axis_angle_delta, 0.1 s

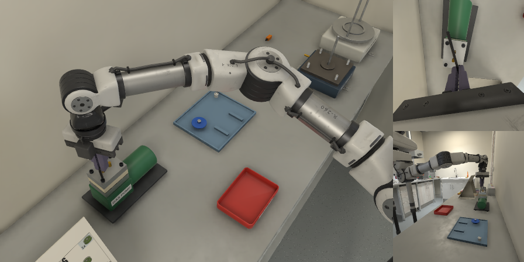R 825 237 180, -1 0 -100, -95 -31 1, 4. Base. Camera 379 533 866, 36 -55 -75, -82 -57 3

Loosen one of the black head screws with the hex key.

position: 0.0 0.0 -0.6; rotation: 0.77 -0.37 0.52 0.1; gripper: 0.0
base: 0.0 0.0 0.0
